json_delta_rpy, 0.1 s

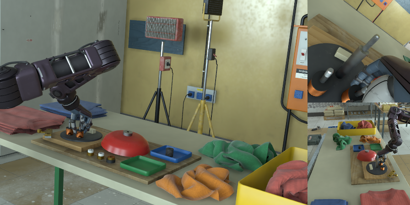R 500 -52 66, 2 6 -100, 95 -32 0, 20, tips 13 21 105, 20 54 105, 6 55 105, -8 36 47, -18 35 43. Base. Camera -644 -1062 505, 84 51 -20, 53 -84 7

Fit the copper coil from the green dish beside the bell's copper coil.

{"arm": {"position": {"x": -0.2, "y": -0.5, "z": -0.5}, "grip": 0.07}}
